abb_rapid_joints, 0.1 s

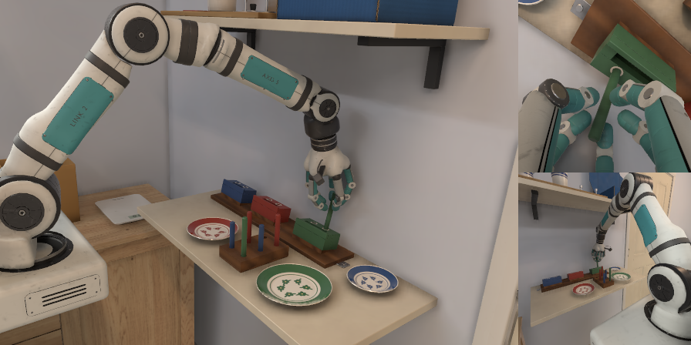R joints 15 29 85 5 50 -88, 700 -149 128, 26 0 -96, 31 95 8, 28, tips 0 -22 146, 21 -7 147, 13 17 146, -13 18 147, -21 -7 147. Torso joints 671. Base. Camera -74 -838 534, 59 74 -32, 79 -61 4
MoveAbsJ [14.6,29.5,85.4,4.9,50.2,-88.3], vmax, fine, tool0;
g_MoveTo 28.2;
Set_thumb [0.0,-22.2,146.5];
Set_index [21.0,-6.9,146.5];
Set_middle [13.0,17.5,146.4];
Set_ring [-13.0,18.1,146.9];
Set_little [-21.2,-6.7,146.6];
Set_torso [670.9];
Set_base [0.0,0.0,0.0];

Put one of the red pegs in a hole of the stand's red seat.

MoveAbsJ [14.2,27.0,84.5,3.6,55.0,-85.0], vmax, fine, tool0;
g_MoveTo 28.7;
Set_thumb [0.0,-22.6,146.7];
Set_index [21.4,-6.7,146.2];
Set_middle [12.5,18.1,146.5];
Set_ring [-13.5,18.5,147.0];
Set_little [-20.6,-6.5,146.6];
